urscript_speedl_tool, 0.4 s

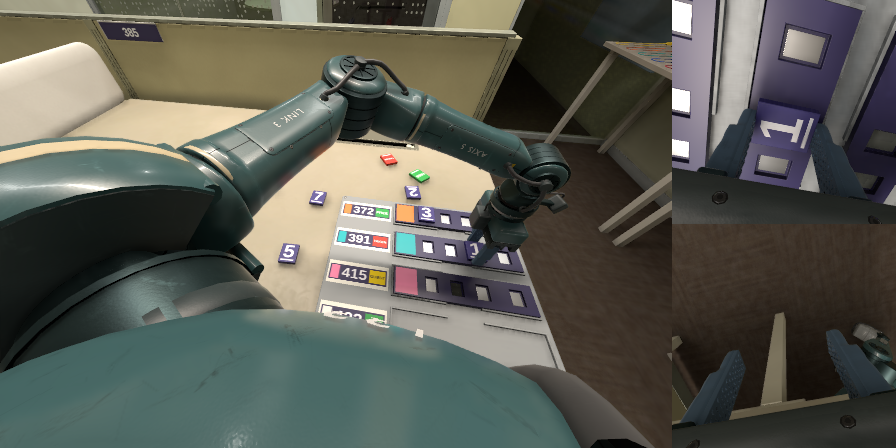R 570 350 111, 1 100 0, -18 0 -98, 72. L 304 428 296, 0 100 0, -18 0 -98, 48. Base. Head 42 49. Camera 461, 0 76 65, 100 0 0

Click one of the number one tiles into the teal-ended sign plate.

speedl(in_tool([0.000, 0.000, 0.000, 0.00, 0.00, 0.00]), a=5) # right
rq_move(89) # right
speedl(in_tool([-0.007, 0.001, 0.045, -0.03, -0.03, 0.00]), a=5) # left
rq_move(167) # left
set_base([0.000, 0.000, 0.000])
set_head([0.00, 0.00])
